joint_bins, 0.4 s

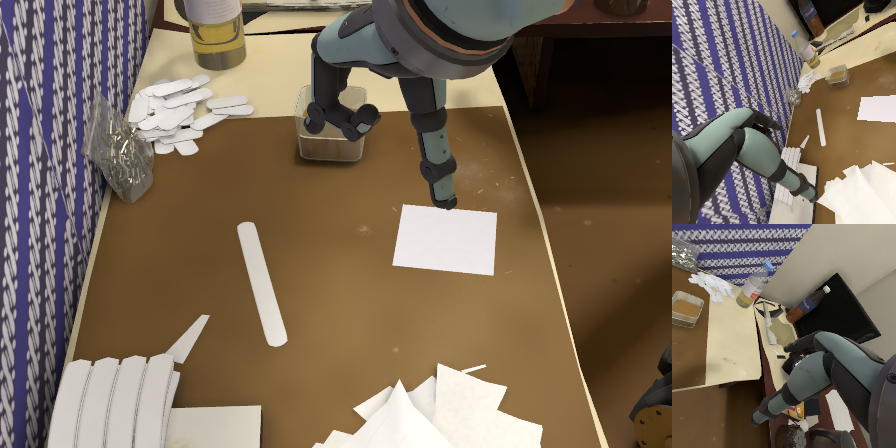R joints 60 19 -61 108 139 120 -145, 488 30 522, 0 0 -100, 100 0 0, 81, tips 13 -10 103, 18 89 104, 3 90 105. L joints -40 57 27 124 64 -31 16, 320 482 542, 0 0 -100, -100 0 0, 61, tips 13 11 103, 13 -89 104, 5 -37 67. Torso joints 28. Camera 64 764 849, 52 -51 -69, -72 -69 -3

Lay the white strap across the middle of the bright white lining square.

128 128 128 128 128 128 128 255 128 128 128 128 128 128 128 128 128 153 115 124 131 108 96 166 154 128 121 127 127 136 125 128 128 126 128
